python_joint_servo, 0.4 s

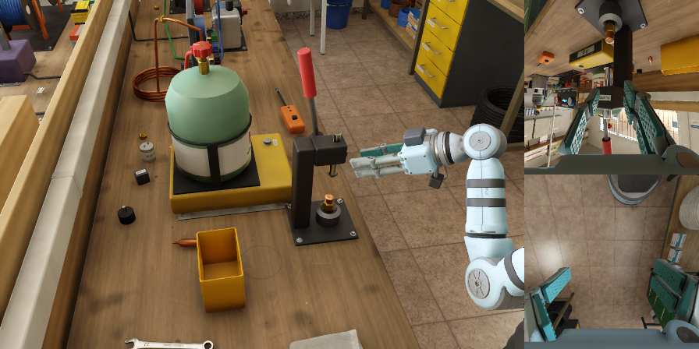R joints 70 0 45 0 -115 0, 552 -213 227, 0 0 -100, 0 100 0, 120. L joints 13 12 124 -35 -95 41, 433 413 226, 52 71 -48, -82 57 -3, 40. Torso joints 487. Camera -258 717 804, 76 -9 -65, -14 -99 -2
right.servo_j([1.218, 0.000, 0.793, 0.000, -2.012, 0.000])
right.gripper.move(0.120)
left.servo_j([0.224, 0.210, 2.171, -0.610, -1.650, 0.710])
left.gripper.move(0.040)
torso.move(0.487)

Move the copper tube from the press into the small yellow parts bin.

right.servo_j([1.218, 0.000, 0.791, 0.000, -2.010, 0.000])
left.servo_j([0.171, 0.222, 1.921, -0.506, -1.523, 0.858])
